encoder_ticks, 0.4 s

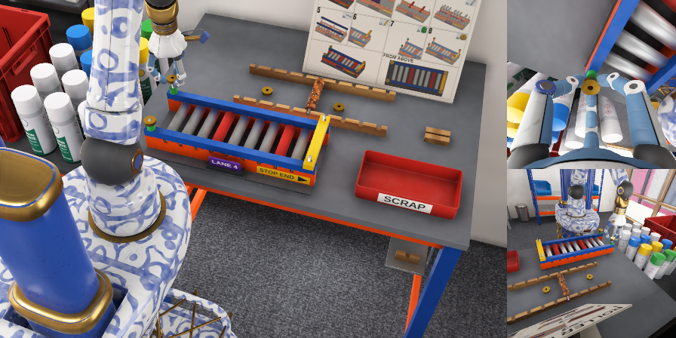R joints -4 24 12 112 -7 45 -159, 469 101 114, 0 0 -100, -100 1 0, 24, tips 0 -21 146, 17 9 146, -18 10 145. Torso joints 538. Base. Camera -529 -518 1077, 61 25 -75, 36 -93 -1
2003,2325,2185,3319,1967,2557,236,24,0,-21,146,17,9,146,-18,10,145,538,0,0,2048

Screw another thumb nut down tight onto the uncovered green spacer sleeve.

2003,2323,2185,3323,1967,2555,236,9,0,-12,143,8,2,141,-9,5,141,538,0,0,2048
